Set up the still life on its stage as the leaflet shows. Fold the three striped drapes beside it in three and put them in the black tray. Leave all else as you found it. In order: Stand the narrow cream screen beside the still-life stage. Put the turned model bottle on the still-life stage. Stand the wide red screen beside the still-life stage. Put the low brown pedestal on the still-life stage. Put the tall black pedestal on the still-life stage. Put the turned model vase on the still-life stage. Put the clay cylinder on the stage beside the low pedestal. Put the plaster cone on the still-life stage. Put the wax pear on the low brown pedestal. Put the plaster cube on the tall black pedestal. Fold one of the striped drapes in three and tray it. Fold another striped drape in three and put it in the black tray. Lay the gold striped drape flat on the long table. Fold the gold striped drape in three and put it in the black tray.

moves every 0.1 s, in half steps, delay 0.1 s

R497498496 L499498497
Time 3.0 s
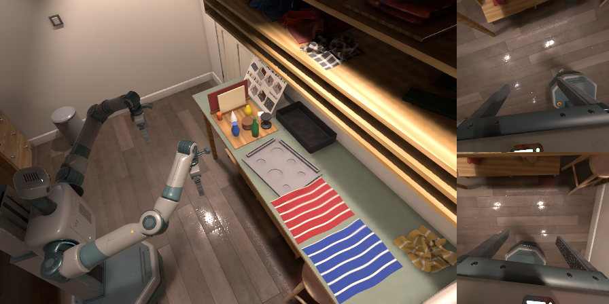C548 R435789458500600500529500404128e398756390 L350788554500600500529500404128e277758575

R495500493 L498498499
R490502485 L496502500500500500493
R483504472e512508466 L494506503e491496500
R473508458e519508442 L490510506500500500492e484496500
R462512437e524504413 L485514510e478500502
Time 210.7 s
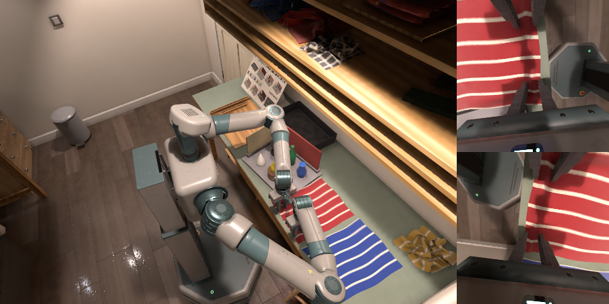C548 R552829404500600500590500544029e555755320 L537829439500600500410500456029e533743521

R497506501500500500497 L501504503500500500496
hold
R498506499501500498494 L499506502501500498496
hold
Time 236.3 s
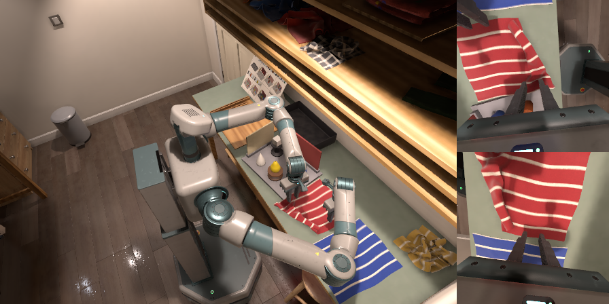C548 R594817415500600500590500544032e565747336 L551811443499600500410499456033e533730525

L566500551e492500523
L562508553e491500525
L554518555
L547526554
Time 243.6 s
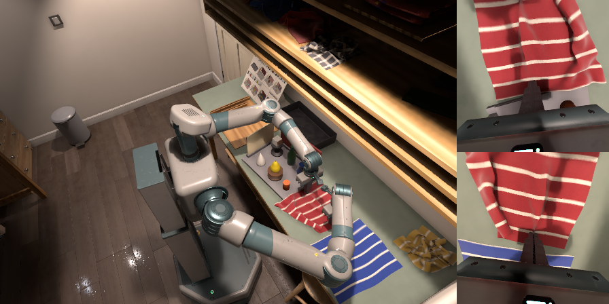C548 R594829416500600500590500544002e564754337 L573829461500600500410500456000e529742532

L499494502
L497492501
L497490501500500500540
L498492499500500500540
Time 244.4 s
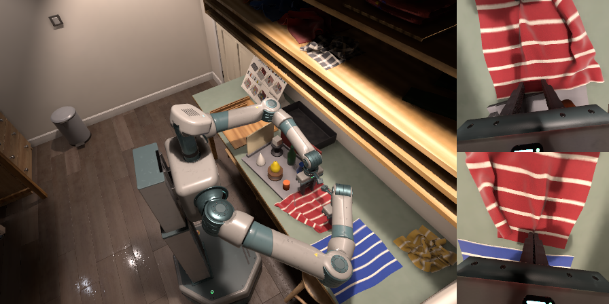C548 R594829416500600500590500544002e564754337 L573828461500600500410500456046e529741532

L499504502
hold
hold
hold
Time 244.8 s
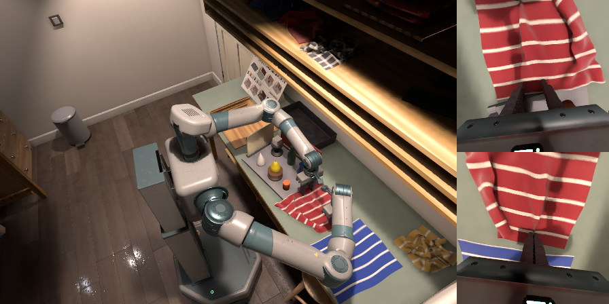C548 R594829416500600500590500544002e564754337 L573828461500600500410500456046e529742532

hold
L498502499
L498506499
L498510499
L497512501
L499512502
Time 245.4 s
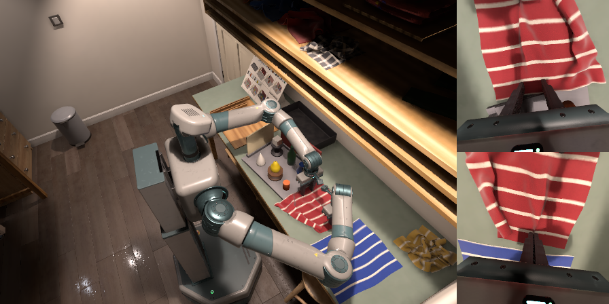C548 R594829416500600500590500544002e564754337 L573829461500600500410500456046e529742532

hold
L499510502
hold
L499508502
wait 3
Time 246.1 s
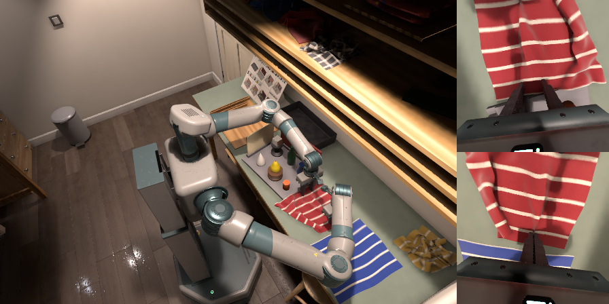C548 R594829416500600500590500544002e564754337 L573829461500600500410500456046e529742532

hold
L497508501498500499494
hold
L497506501
hold
L497508501500500500497
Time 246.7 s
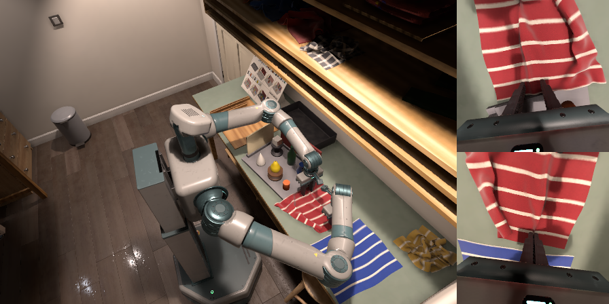C548 R594829416500600500590500544002e564754337 L573829461500600500410500456040e529742532

L499508502500500500497
L499508502500500500495
hold
L497508501500500500496
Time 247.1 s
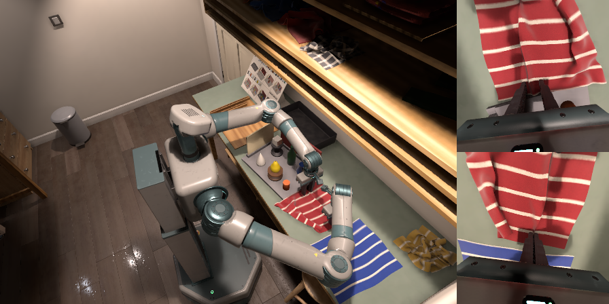C548 R594829416500600500590500544002e564754337 L573829461500600500410500456033e529742532

hold
L497508501500500500495
hold
L497508501500500500496
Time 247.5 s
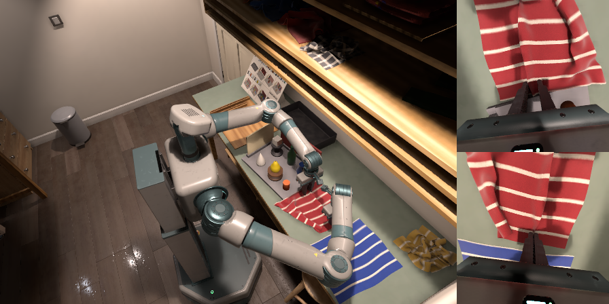C548 R594829416500600500590500544002e564754337 L573829461500600500410500456026e529742532

hold
L497508501500500500495
hold
L498508503498500499496
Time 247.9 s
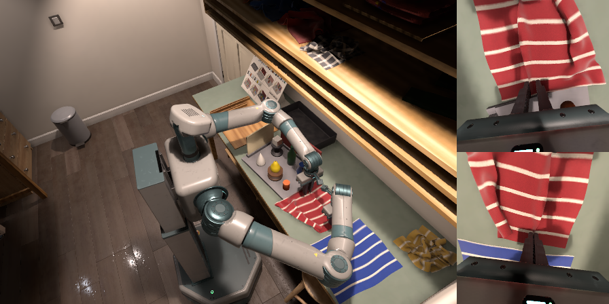C548 R594829416500600500590500544002e564754337 L573829461500600500410500456018e529742532

hold
L498508503498500499495
L497510501500500500500
L497508501500500500497
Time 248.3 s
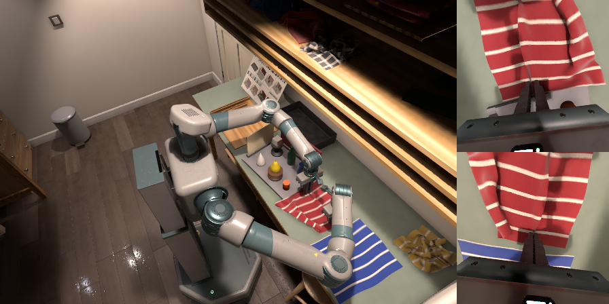C548 R594829416500600500590500544002e564754337 L573829461500600499410500456010e529743532

hold
L496510503500500500497
hold
L496508503
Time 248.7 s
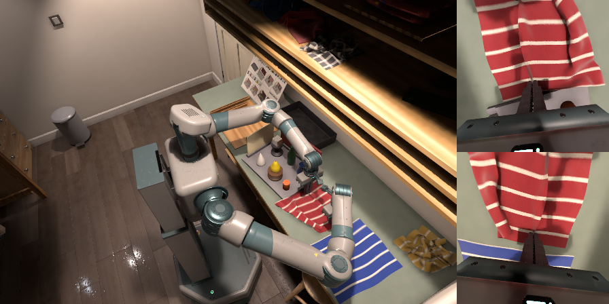C548 R594829416500600500590500544002e564754337 L573829461500600500410500456003e529742532

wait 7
R498500499500500500500 L496502503
R498492499501500498500 L496494503501500498500
R500478500503500495500 L498480503503500495500
R500460500505500491500 L500464504505500491490
R503440504508500486500 L503444504506500485500
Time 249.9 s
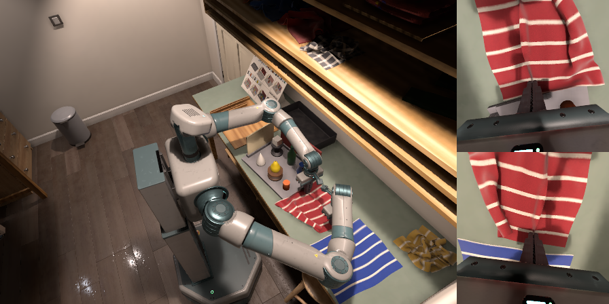C548 R595828415502600501590498544002e564753336 L573828461501600500410502456002e529742532

R503426504508500482500 L504428505508500482500
R510418503510500478500 L507418504511500476500
R513414505512500475500 L511414504514500476500
R515418506513498473500 L513418505515500474500e505434491
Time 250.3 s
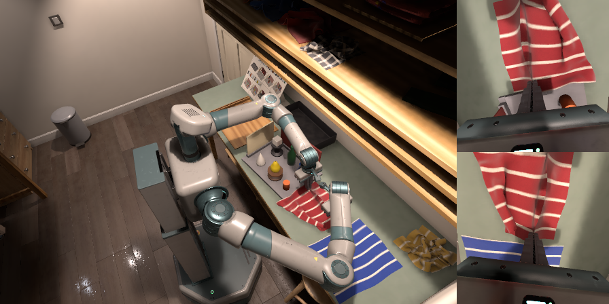C548 R596817416511599505589487543002e563749332 L574817462512599505411513457002e529735534

R519422506514500471500 L517422507516500472500
R518428508514500471500 L518430508514500471500
R521434507516500472500 L520434509514500471500
R522438510514500471500 L520438509514500471500
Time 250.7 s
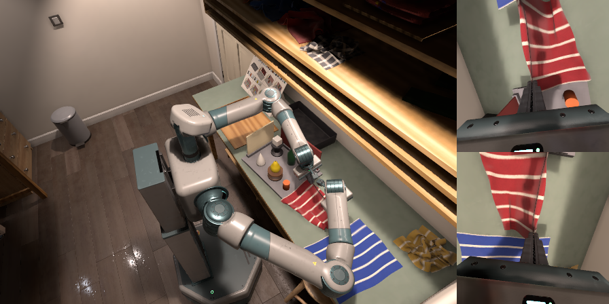C548 R599805417526596512586471542002e561745327 L577805463526596513414529458002e530725532

R525438509515500469500 L521440507514500471500
R525438509515500469500 L525440509515500469500
R527438513515498469500 L528440511515500469500
R533436514514500471500e493486484 L533436514515500469500
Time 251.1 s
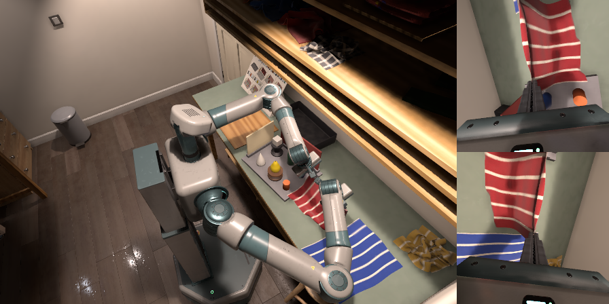C548 R603796418541589520580455539002e559743322 L581796464541589519420545461002e530718531

R540436518514500471500 L539436517516500472500
R547434522514500471500 L546434521514500471500
R553434525515500469500 L553434525514500471500e497460489
R560432527515500469500 L559432529515500469500
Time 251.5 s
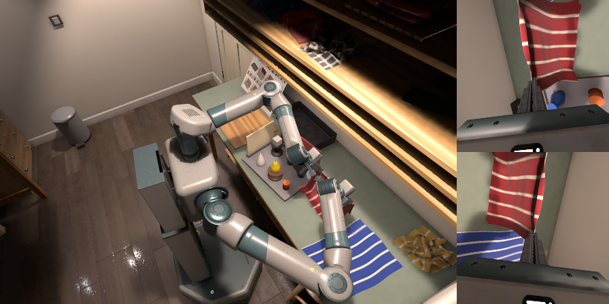C548 R609786421554580526572440535002e558741320 L587787466554580526428560465002e530712528

R564432529514500471500 L566432530514500471500
R567436531513500473500 L567436531513500473500
R570438535512500475500 L571438533511500476500
R572442536510500478500 L570442535510500478500
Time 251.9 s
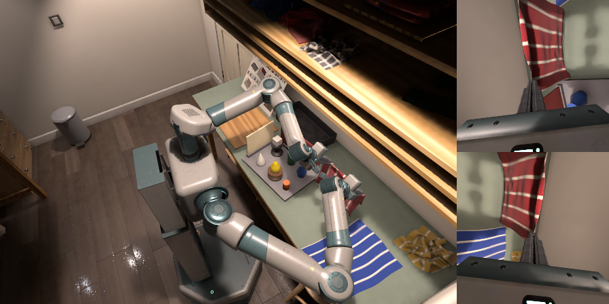C548 R620776425565569531562428530002e558741321 L598777471565569531438572470002e529706527

R572444536511500481500 L572444536509500480500
R572448536510500483500 L572448538508500482500e497486498
R573452537509500484500 L572452538509500484500
R575456538505500487500 L574458539507500488500
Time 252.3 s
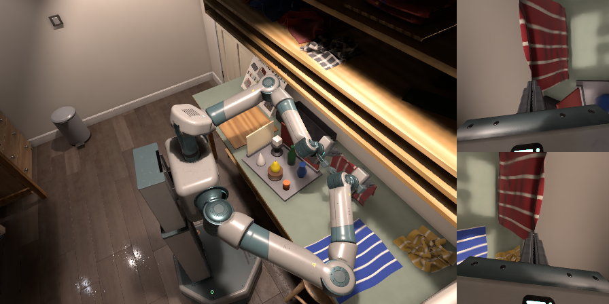C548 R632768430571561535555421526002e561741325 L610768476572560535446580474002e528703527

R575460538504500489500 L575460538506500490500
R572462538e524490548 L572464538502500492500
R569466537504500493500e522488547 L569466537502500492500
R562470533504500493500 L559470533
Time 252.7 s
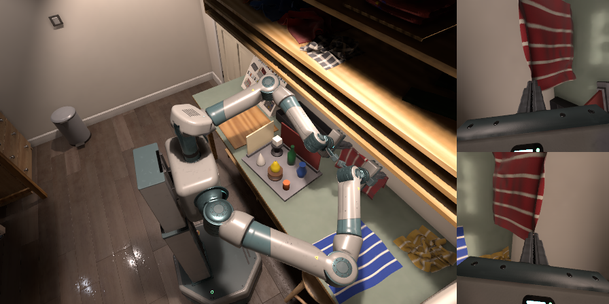C548 R644762436574556536551417525002e564740332 L622763482574556537450583476002e528702527

R551474528 L551476528501500494500
R537482521 L538480522
R525484516 L526486515502500497500
L513490510
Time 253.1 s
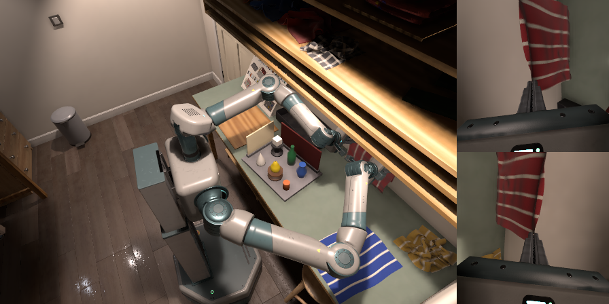C548 R653759440575554537549416524002e568738339 L631759486576554537452584476002e528702527

L504494505
R499496502499500497500
hold
L497498501
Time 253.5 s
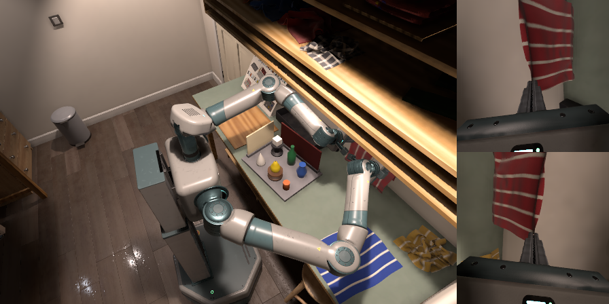C548 R654758441576554537548416524002e568738340 L631758487576553537452585477002e529702527

hold
hold
hold
hold
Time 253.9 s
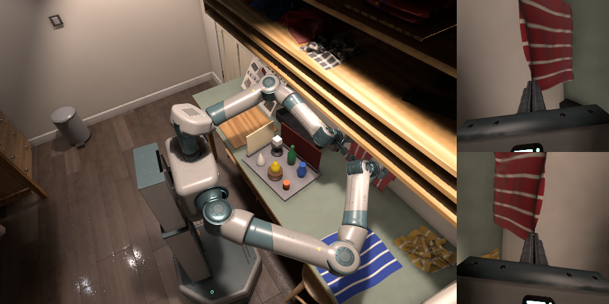C548 R654758441576553537548415524002e568738340 L631759487576553537452585477002e529703527

hold
hold
hold
hold
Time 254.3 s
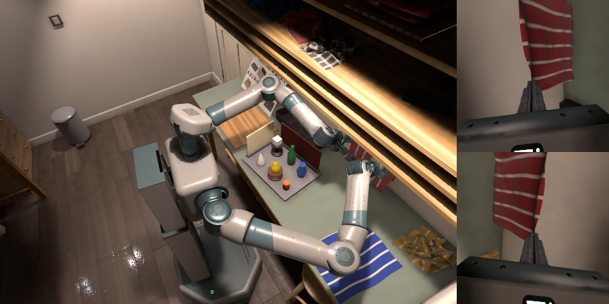C548 R654758441576553537548415524002e568738340 L631759487576553537452585477002e529703527

hold
hold
hold
L497498501e504536509
Le506564517
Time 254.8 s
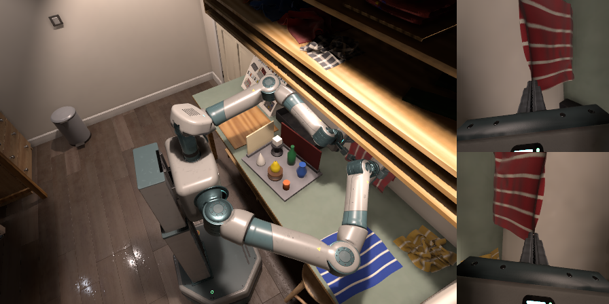C548 R654758441576553537548415524002e568738340 L631759487576553537452585477002e529703527

Le509588521
Le511598518
Le508598514
R497496501 Le508600507
